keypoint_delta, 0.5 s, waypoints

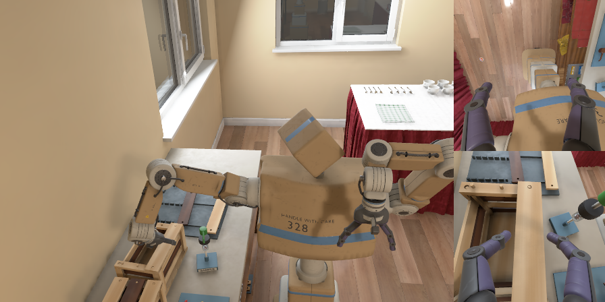R -327 1099 1165, 20 78 59, 96 -3 -28, 62, tips 0 -40 146, 0 38 146. L 364 832 833, 0 100 0, -99 0 17, 126, tips 0 75 146, 0 -74 147. Base. Camera 1271, -3 50 86, 100 6 0

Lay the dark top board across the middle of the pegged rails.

R517477619485501499496502505t500499500i500502500 L500500501 B500500500
